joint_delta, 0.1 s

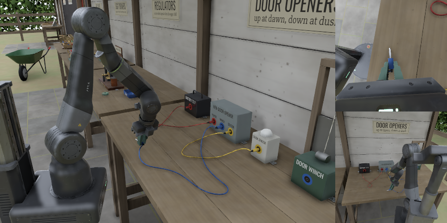R joints -34 27 110 30 48 -112, 325 209 52, -21 31 -93, 82 57 0, 13. Torso joints 451. Base. Camera 365 -892 630, 7 93 -37, 100 -8 -2

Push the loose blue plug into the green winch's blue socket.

R581493475488524532487 B500500500
